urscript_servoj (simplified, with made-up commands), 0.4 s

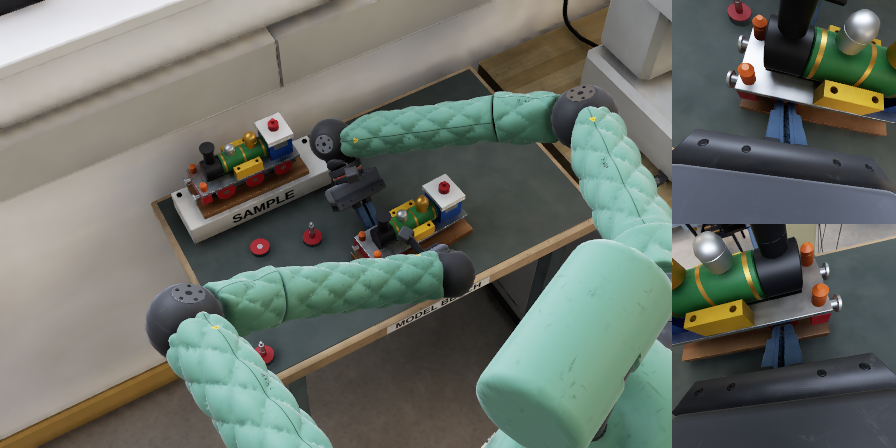R joints 70 44 -92 80 -66 107 -131, 704 -302 38, -76 13 -64, 18 98 -1, 4. L joints 80 -2 -115 104 29 -84 -67, 614 -285 40, 69 -12 -71, -17 -98 -1, 4. Torso joints 800. Base. Camera -73 438 1552, 45 -37 -81, -67 -74 -4
right: servoj([1.2134, 0.7661, -1.5986, 1.3996, -1.1485, 1.8589, -2.2942])
right: rq_move(246)
left: servoj([1.3957, -0.0394, -2.0035, 1.8206, 0.5041, -1.4622, -1.1772])
left: rq_move(246)
set_torso([0.800])
set_base([0.000, 0.000, 0.0000])

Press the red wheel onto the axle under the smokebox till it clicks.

right: servoj([1.2260, 0.7508, -1.5910, 1.3646, -1.1554, 1.8716, -2.3118])
right: rq_move(239)
left: servoj([1.3969, -0.0386, -2.0018, 1.8541, 0.5024, -1.4923, -1.1620])
left: rq_move(239)
set_base([0.000, 0.000, 0.0001])
